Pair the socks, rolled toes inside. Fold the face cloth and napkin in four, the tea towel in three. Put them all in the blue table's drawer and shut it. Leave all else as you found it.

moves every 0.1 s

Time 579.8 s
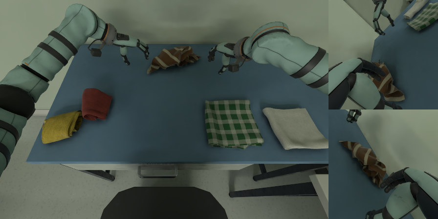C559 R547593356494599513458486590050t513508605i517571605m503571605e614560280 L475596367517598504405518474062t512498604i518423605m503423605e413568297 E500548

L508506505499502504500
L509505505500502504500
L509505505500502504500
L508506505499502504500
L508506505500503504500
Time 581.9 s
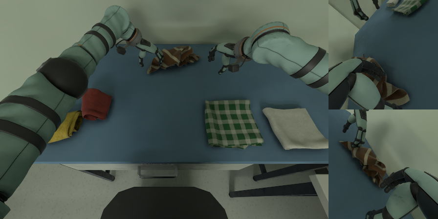C559 R547593356494599513458486590050t513508605i517571605m503571605e614560280 L486610376500600500401500487062t512498604i518423605m503423605e446557305 E500548

R499499501501502501500t500506500i500495500m500495500 L496494495501499498500t500494500i500506500m500506500
R498499505503504503500 L493491492501498496500m500511500
R497500509506505504500i500495500m500495500 L487487488501497495500t500494500i500506500m500507500
R497501512508507505500t500504500i500495500m500495500 L484483486501496493500t500495500i500506500m500505500
R497503514508508506500t500504500i500495500m500495500 L482482484501495492500t500495500i500505500m500503500
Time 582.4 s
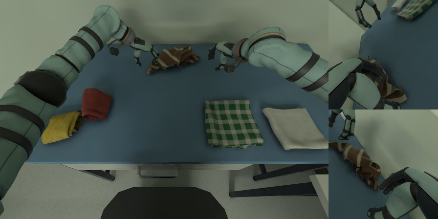C559 R547594361489597521467477591038t513514605i517565605m503565605e613564279 L482605372507600502402507482048t513492604i518431605m503432605e429565302 E500548

R497504516509508506500i500498500m500499500 L480481483501494492500t500499500i500501500m501500500
R497505517509507505500t501512498i500493499m500496499 L480481482501493492500t500493500i500504500m500503500
R496505517509506505500t500502500i500499500m500499500 L480482481501493492500t500498500i500501500m500501500
R496505518509505505500t500509498i500493499m500495499 L479483481501492492500t500494500i500504500m500503500
R496507518509505504500t499495501i500502501m500500501 L479485481501492493500t500501500i500499500m500499500
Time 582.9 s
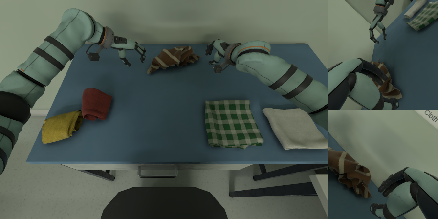C559 R545597371483591537481460590025t513522604i517559605m503560605e608575280 L472595363520598507407521470038t513486604i518435605m504435605e406571292 E500548

R496508518508505504500m500501500 L480486480501492494500t500501500i500499500m500499500
R496508519508504504500 L480486480502491495500i500499500m500499500e470500478
R496509518508503503500 L480487480502491495500
R496510518507503503500 L479488479501491495500
R496510518506502503500 L480489479501491496500
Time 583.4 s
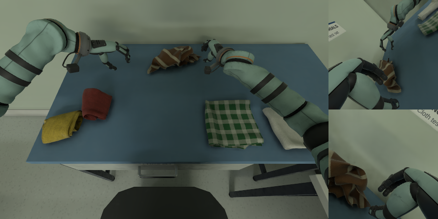C559 R543602382480585550490448585031t512518605i517561606m503561605e598584281 L462589354527595514415530457040t513487604i518435605m504434605e389571279 E500548

R496509516506501502500 L482491481501491497500
R497507512505501502500 L487493485501493498500
R498505507 L492495490500496499500
R499502503 L496497494500498499500
R500499501501500500500
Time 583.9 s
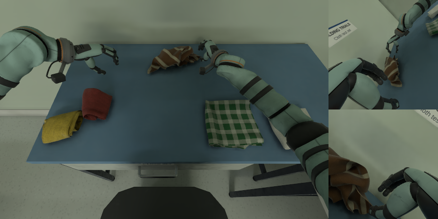C559 R541607389478580556494442581031t512517605i517561606m503561605e592588283 L455586346528594520423534447040t513487604i518435605m504434605e381570269 E500548

hold
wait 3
R501498499
R502498499
L501498499
hold
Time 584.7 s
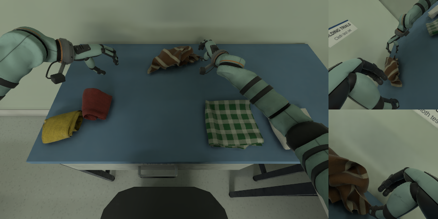C559 R541607389478580556493441581031t512517605i517561606m503561605e592588283 L455586346529594520423535447040t513487604i518435605m504434605e381570269 E500548

hold
hold
R500500500
R499502502
R498504504
R497506505
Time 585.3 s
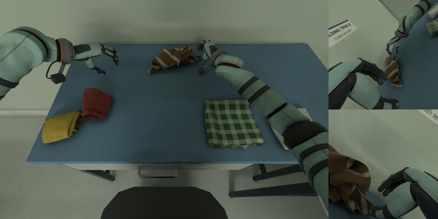C559 R541609391478580556493441581031t512517605i517561606m503561605e591588284 L455586346529594520423535447040t513487604i518435605m504434605e381570269 E500548

R497508506
R497508507
R497508507
R497507506
R498505504
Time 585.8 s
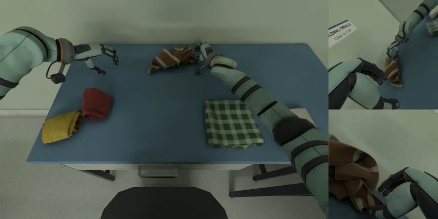C559 R539614395478580556493441581031t512517605i517561606m503561605e585588286 L455586346529594520423535447040t513487604i518435605m504434605e381570269 E500548

R499503502
hold
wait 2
Rt500507500i500493500m500495501
hold
Ri500493500m500495500
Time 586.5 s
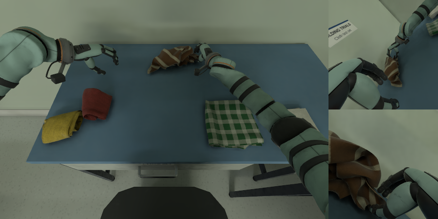C559 R539615396478580556493441581025t512520605i517558606m503559606e584588287 L455586346529594520423535447040t513487604i518435605m504434605e381570269 E500548

Rt500505499i500493499m500494499
Rt500505500i500493500m500494500
Ri500494500m500495500
Rt500504500i500494500m500495500
Rt500505500i500493500m500494500
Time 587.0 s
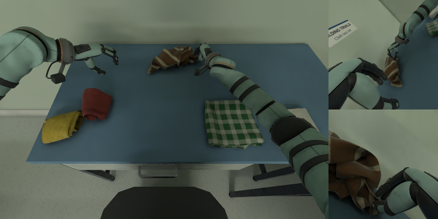C559 R539615396478580556493441581008t512528605i517547606m503550606e584588287 L455586346529594520423535447040t513487604i518435605m504434605e381570269 E500548

Rt500505500i500493499m500494500
Rt500505500i500494499m500494500
Rt500506499i500495498m500494499
Rt500508499i500495498m500493499
Rt501508497m500497498
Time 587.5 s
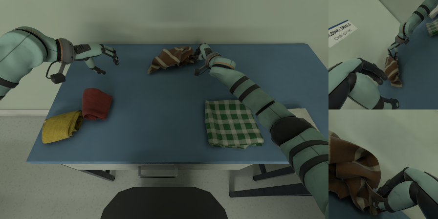C559 R539615396478580556493441581000t512531605i518543606m503543606e584588287 L455586346529594520423535447040t513487604i518435605m504434605e381570269 E500548

Rt502521492i498486494m501493496
Rt504532484i497478489m501489493
Rt504535481i496476487m501488493
hold
hold
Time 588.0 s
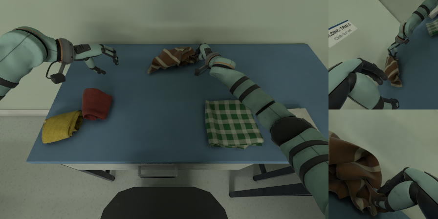C559 R539615396478580556493441581000t511534605i519542606m505541605e584588287 L455586346529594520423535447040t513487604i518435605m504434605e381570269 E500548

hold
Rt506532482
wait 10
R501496498
R501492497500500499500
R500488495
R500485494500500499500
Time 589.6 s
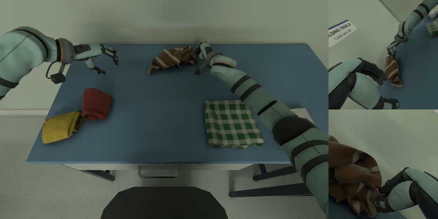C559 R539612395479580556493441581000t511534605i519542605m505541605e585588286 L455586346529594520423535447040t513487604i518435605m504434605e381570269 E500548

R501484494500500498500
R501483493501500498500
R501482493501500498500
R501482493500500498500
R500483493e508491503
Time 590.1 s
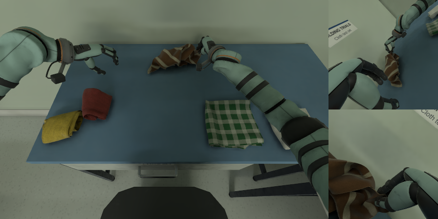C559 R539604392482580557491441580000t511534605i519542605m505541605e589586286 L455586346529594520423535447040t513487604i518435605m504434605e381570269 E500548

R501484494500499499500e507491503
R500487495500499498500e504495502
R501491496e502497502
R500495498e500498501
R500497499e498498501
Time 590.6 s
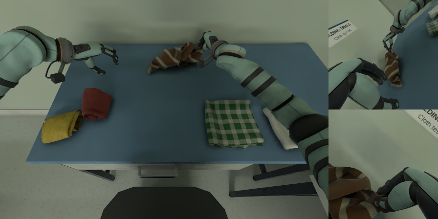C559 R539598390484581557489442580000t511534605i519542605m505541605e592583286 L455586346529594520423535447040t513487604i518435605m504434605e381569269 E500548

Re499499501
hold
hold
hold
R499492498501500500500
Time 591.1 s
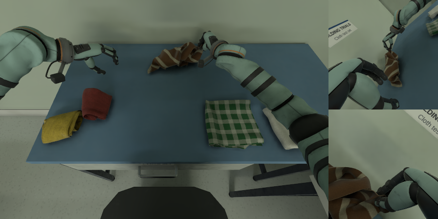C559 R539598390484581557489441580000t511534605i519542605m505541605e592583286 L455586346529594520423535447040t513487604i518435605m504434605e381570269 E500548

R497485497501500499500
R494477496501500499500
R492470495502500498500
R491466494502500498500
R492464493502500499500
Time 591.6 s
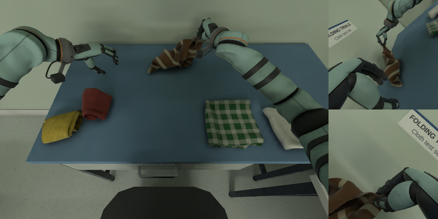C559 R535584388486579559488439579000t511534605i519542605m505541605e592580288 L455586346529594520423535447040t513487604i518435605m504434605e381570269 E500548

R492464493502499499500e501485508
R492464492502498498500e501484509
R492464492503498499500e499486508
R493464492503498499500e499486507
R493464491503498499500e499485507
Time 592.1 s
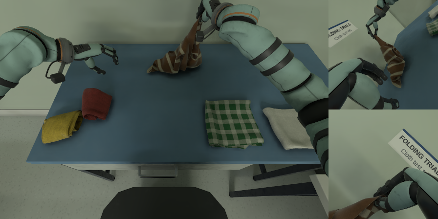C559 R531564384486577562484436575000t511534605i519542605m505541605e593572292 L455586346529594520423535447040t513487604i518435605m504434605e381570269 E500548

R493464491503498500500e499485507
R494464491503497501500
R494464491503496501500
R495464490503496501500
R495464489503496501500
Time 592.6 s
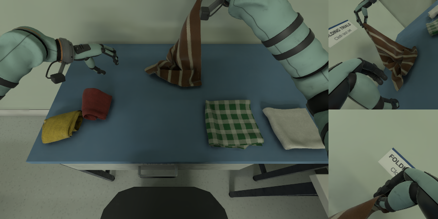C559 R527547380482573565480432571000t511534605i519542605m505541605e593564295 L455586346529594520423535447040t513487604i518435605m504434605e381570269 E500548

R495464489503496501500
R495465489504495501500
R496465489504495501500
R496464488504495502500
R496465487504494502500
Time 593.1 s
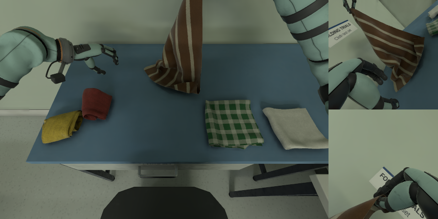C559 R524526374473568569476426563000t511534605i519542605m505541605e594555297 L455586346529594520423535447040t513487604i518435605m504434605e381570269 E500548

R497465487504494502500e503482501
R497464487505494502500e503482501
R497465486505494502500
R497466486504494502500
R497465486504493502500
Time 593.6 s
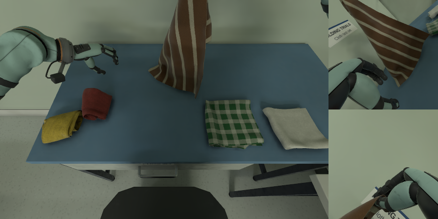C559 R521509368464562570472421555000t511534604i519541605m505541605e596546297 L455586346529594520423535447040t513487604i518435605m504434605e381570269 E500548

R498465485504493502500
R498466485504493503500
R498466484504492503500
R499466484505492503500
R499467483505492503500
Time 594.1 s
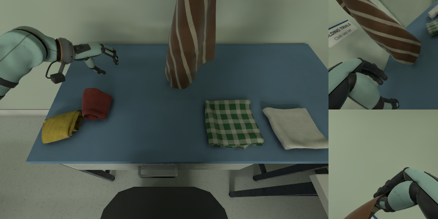C559 R520490360451554569469416544000t511534604i519541605m505541605e596537297 L455586346529594520423535447040t513487604i518435605m504434605e381570269 E500548

R499468483504492503500
R499467482504491503500
R498468481504490504500
R499469482503491504500
R500472483503492503500
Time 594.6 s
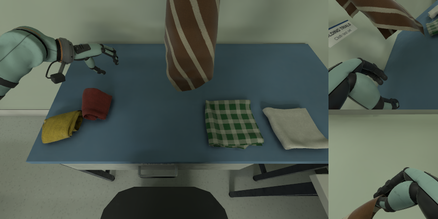C559 R518471350436546562467411532000t511534604i518541605m505541605e595530297 L455586346529594520423535447040t513487604i518435605m504434605e381570269 E500548

R501478486503493503500
R500485490502495502500
R500492495501497501500
hold
hold
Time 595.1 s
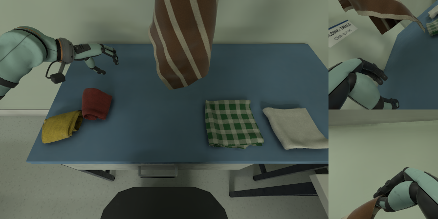C559 R518466347431542558468409527000t511534604i518541605m505541605e595528297 L455586346529594520423535447040t513487604i518435605m504434605e381570269 E500548

R501499498
hold
hold
hold
hold
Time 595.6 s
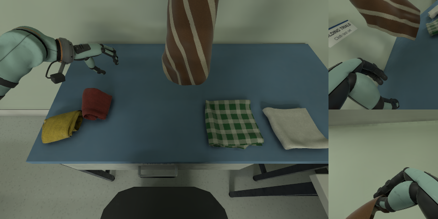C559 R518466346431542558468409527000t511534604i518541605m505541605e595528297 L455586346529594520423535447040t513487604i518435605m504434605e381570269 E500548

hold
R500499498
hold
hold
hold
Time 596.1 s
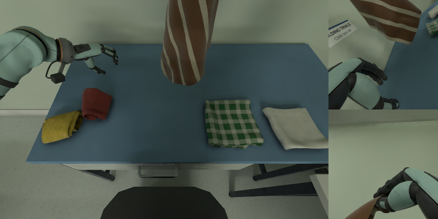C559 R518466346431542559468409527000t511534604i518541605m505541605e595528297 L455586346529594520423535447040t513487604i518435605m504434605e381570269 E500548

hold
hold
hold
hold
hold
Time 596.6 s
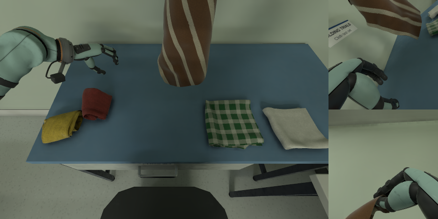C559 R518466346431542558468409527000t511534604i518541605m505541605e595528297 L455586346529594520423535447040t513487604i518435605m504434605e381570269 E500548

hold
hold
hold
hold
hold
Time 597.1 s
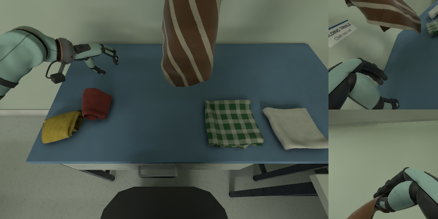C559 R518466346431542558468409527000t511534604i518541605m505541605e595528297 L455586346529594520423535447040t513487604i518435605m504434605e381570269 E500548

hold
hold
hold
hold
hold
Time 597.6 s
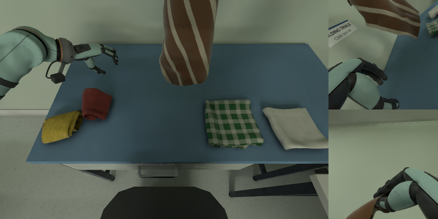C559 R518466346431542558468409527000t511534604i518541605m505541605e595528297 L455586346529594520423535447040t513487604i518435605m504434605e381570269 E500548

hold
hold
hold
hold
hold
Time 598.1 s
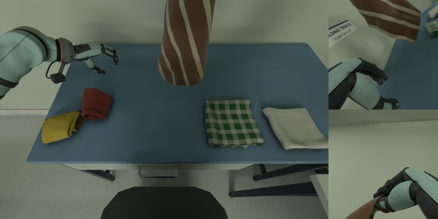C559 R518466346431542558468409527000t511534604i518541605m505541605e595528297 L455586346529594520423535447040t513487604i518435605m504434605e381570269 E500548

hold
hold
hold
hold
hold
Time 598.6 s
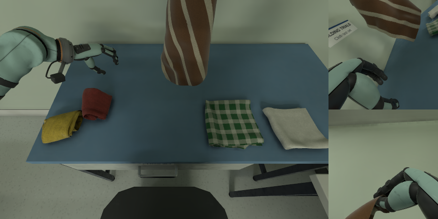C559 R518466346431542558468409527000t511534604i518541605m505541605e595528297 L455586346529594520423535447040t513487604i518435605m504434605e381570269 E500548

hold
hold
hold
hold
hold
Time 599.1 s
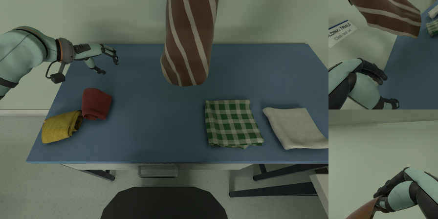C559 R518466346431542558468409527000t511534604i518541605m505541605e595528297 L455586346529594520423535447040t513487604i518435605m504434605e381570269 E500548

hold
hold
hold
hold
hold
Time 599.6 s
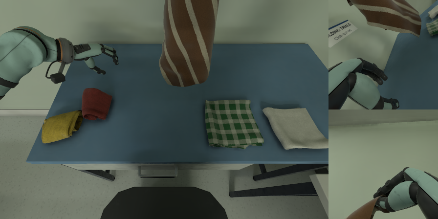C559 R518466346431542558468409527000t511534604i518541605m505541605e595528297 L455586346529594520423535447040t513487604i518435605m504434605e381570269 E500548

hold
hold
hold
hold
hold
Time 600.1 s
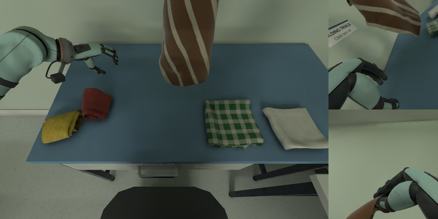C559 R518466346431542558468409527000t511534604i518541605m505541605e595528297 L455586346529594520423535447040t513487604i518435605m504434605e381570269 E500548

hold
hold
hold
hold
hold
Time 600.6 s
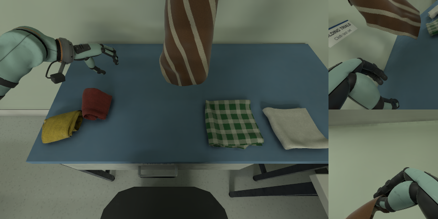C559 R518466346431542558468409527000t511534604i518541605m505541605e595528297 L455586346529594520423535447040t513487604i518435605m504434605e381570269 E500548

hold
hold
hold
hold
hold
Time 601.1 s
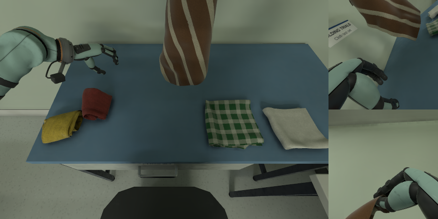C559 R518466346431542558468409527000t511534604i518541605m505541605e595528297 L455586346529594520423535447040t513487604i518435605m504434605e381570269 E500548

hold
hold
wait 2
L503493499500501499500
L506486499499502498500
L510479499499503496500
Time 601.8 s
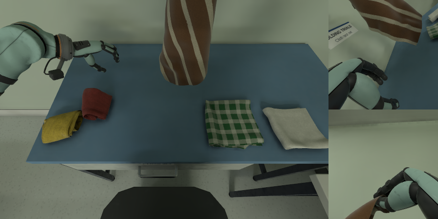C559 R518466346431542559468409527000t511534604i518541605m505541605e595528297 L456582346531593518423536448040t513487604i518435605m504434605e382569271 E500548

L513472499499504494500
L514469499498505493500
L515468499498505493500
L515467499498505493500
L516466499498506493500
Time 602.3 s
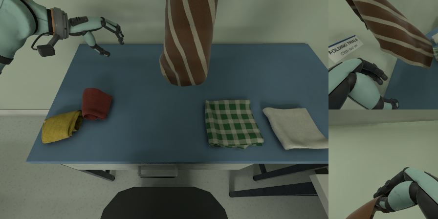C559 R518466346431542559468409527000t511534604i518541605m505541605e595528297 L465565346544589511423544454040t513487604i518435605m504434605e385564277 E500548

L516467499498506493500
L515468499498505493500
L515469499498505493500
L513470499498505493500
L510477499499504495500
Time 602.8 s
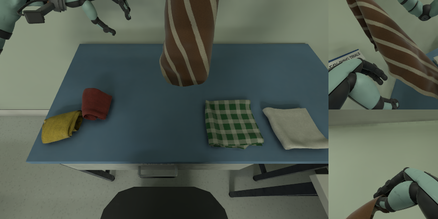C559 R518466346431542559468409527000t511534604i518541605m505541605e595528297 L472550346555583503425551459040t513487604i518435605m504434605e391559285 E500548

L507484499500503497500
L504491499
L502496499500500499500
hold
hold
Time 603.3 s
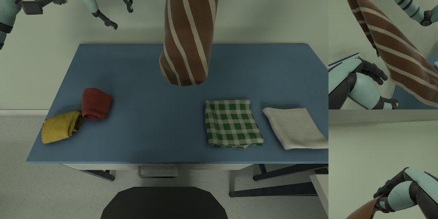C559 R518466346431542558468409527000t511534604i518541605m505541605e595528297 L474546346558582501425553461040t513487604i518435605m504434605e393558287 E500548

hold
hold
hold
hold
E500497
E500480
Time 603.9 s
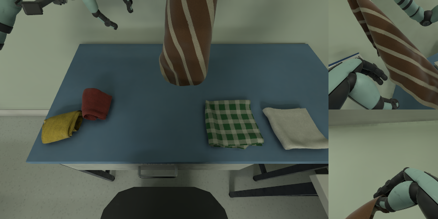C559 R518466346431542558468409527000t511534604i518541605m505541605e595528297 L474546346558582501425553461040t513487604i518435605m504434605e393558287 E500548

E500454
E500434
E500434
E500454
hold
